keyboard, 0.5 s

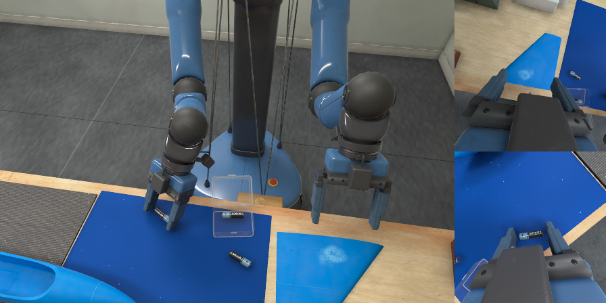R -146 681 422, -32 87 -37, -76 0 65, 65. L 215 556 338, -5 88 -46, -99 0 11, 94. Camera 702, 0 74 67, 100 0 0

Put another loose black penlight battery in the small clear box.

R> d13 r15 s2 q3 x30
